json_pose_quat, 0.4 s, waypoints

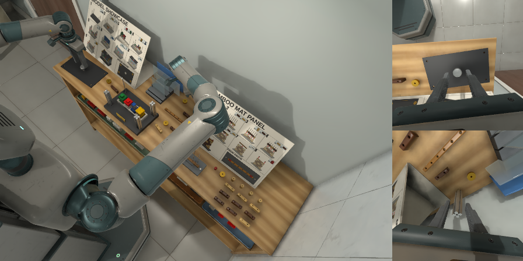R 741 -205 86, 23 -34 -91, 82 57 0, 47. L 606 436 59, -1 0 -100, 10 100 0, 50. Base. Camera 73 -467 1141, 42 15 -89, 50 -86 9
{"right": {"position": [0.741, -0.205, 0.086], "rotation": [0.184, 0.455, 0.865, -0.098], "gripper": 0.047}, "left": {"position": [0.606, 0.436, 0.059], "rotation": [0.003, -0.048, -0.999, 0.000], "gripper": 0.050}, "base": [0.000, 0.000, 0.000]}

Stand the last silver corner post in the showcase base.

{"right": {"position": [0.742, -0.205, 0.086], "gripper": 0.014}, "left": {"position": [0.606, 0.437, 0.058]}}
